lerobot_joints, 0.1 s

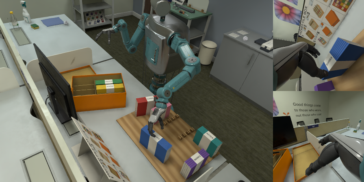R joints 27 6 -1 143 1 -101 61, 495 -222 1062, 56 45 -70, 71 -69 12, 96, tips 15 -12 123, 21 106 124, 4 106 125. L joints 109 75 -120 65 63 -41 16, 505 716 949, -13 44 -89, -96 -28 0, 64, tips 15 -7 124, 21 -86 125, 4 -86 126. Torso joints 295. Base. Camera 995 1278 1862, -38 -66 -65, -89 45 7
{"right_j1.pos": 26.9, "right_j2.pos": 6.4, "right_j3.pos": -1.1, "right_j4.pos": 143.3, "right_j5.pos": 1.0, "right_j6.pos": -101.3, "right_j7.pos": 60.8, "right_grip.pos": 100, "right_thumb_x.pos": 15.0, "right_thumb_y.pos": -12.1, "right_thumb_z.pos": 123.1, "right_index_x.pos": 21.2, "right_index_y.pos": 105.7, "right_index_z.pos": 124.2, "right_middle_x.pos": 4.1, "right_middle_y.pos": 106.4, "right_middle_z.pos": 125.3, "left_j1.pos": 109.5, "left_j2.pos": 75.4, "left_j3.pos": -120.4, "left_j4.pos": 64.9, "left_j5.pos": 63.2, "left_j6.pos": -41.3, "left_j7.pos": 16.1, "left_grip.pos": 66, "left_thumb_x.pos": 15.0, "left_thumb_y.pos": -7.1, "left_thumb_z.pos": 124.5, "left_index_x.pos": 21.4, "left_index_y.pos": -85.7, "left_index_z.pos": 125.4, "left_middle_x.pos": 4.0, "left_middle_y.pos": -86.1, "left_middle_z.pos": 125.7, "t1.pos": 294.9, "forward.pos": 0.0, "left.pos": 0.0, "turn_left.pos": 0.0}

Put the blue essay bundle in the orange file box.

{"right_j1.pos": 26.9, "right_j2.pos": 6.4, "right_j3.pos": -1.1, "right_j4.pos": 143.3, "right_j5.pos": 1.0, "right_j6.pos": -101.3, "right_j7.pos": 60.8, "right_grip.pos": 100, "right_thumb_x.pos": 15.0, "right_thumb_y.pos": -12.0, "right_thumb_z.pos": 123.1, "right_index_x.pos": 21.2, "right_index_y.pos": 105.6, "right_index_z.pos": 124.3, "right_middle_x.pos": 4.0, "right_middle_y.pos": 106.3, "right_middle_z.pos": 125.3, "left_j1.pos": 108.8, "left_j2.pos": 75.1, "left_j3.pos": -120.5, "left_j4.pos": 64.4, "left_j5.pos": 63.3, "left_j6.pos": -40.7, "left_j7.pos": 16.3, "left_grip.pos": 67, "left_thumb_x.pos": 14.9, "left_thumb_y.pos": -7.1, "left_thumb_z.pos": 124.4, "left_index_x.pos": 21.4, "left_index_y.pos": -85.9, "left_index_z.pos": 125.4, "left_middle_x.pos": 4.0, "left_middle_y.pos": -86.3, "left_middle_z.pos": 125.7, "t1.pos": 294.9, "forward.pos": -0.1, "left.pos": 0.0, "turn_left.pos": 0.0}
